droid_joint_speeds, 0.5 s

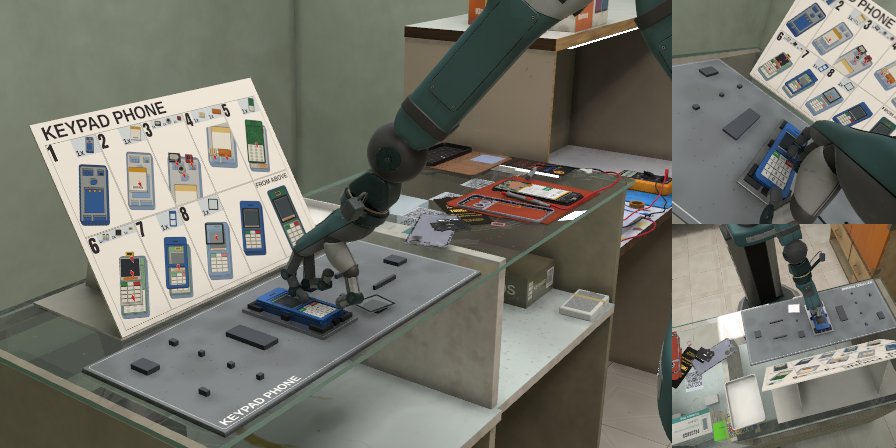R joints -4 26 115 9 18, 586 60 28, -11 18 -98, 97 -18 -14, 32, tips 16 15 108, 16 79 108, 7 44 74. Torso joints 675. Camera 74 1033 534, 43 -84 -33, -89 -45 -1

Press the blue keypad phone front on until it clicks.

[0.00, 0.07, 0.00, -0.07, 0.00, 0.67, 0.000, 0.000, 0.000, 0.000, 0.000, 0.000, 0.000, 0.000, 0.000, -0.001]
